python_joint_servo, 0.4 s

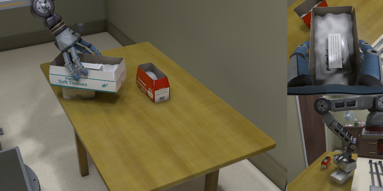R joints -28 87 139 38 -65 138, 488 -11 696, 45 -39 -81, -66 -75 0, 120, tips 18 -72 146, 18 65 148, -18 72 146, -18 -78 143. Torso joints 526. Camera 153 -1203 1307, 36 77 -52, 90 -43 -2
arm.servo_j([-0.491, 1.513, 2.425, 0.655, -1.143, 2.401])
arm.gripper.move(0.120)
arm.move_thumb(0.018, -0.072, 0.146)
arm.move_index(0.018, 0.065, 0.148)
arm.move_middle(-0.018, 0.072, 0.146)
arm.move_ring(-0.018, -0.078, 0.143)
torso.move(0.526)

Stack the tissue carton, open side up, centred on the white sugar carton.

arm.servo_j([-0.827, 1.475, 2.413, 0.692, -1.080, 2.405])
arm.gripper.move(0.106)
arm.move_thumb(0.018, -0.069, 0.147)
arm.move_index(0.018, 0.052, 0.150)
arm.move_middle(-0.018, 0.066, 0.148)
arm.move_ring(-0.018, -0.067, 0.148)
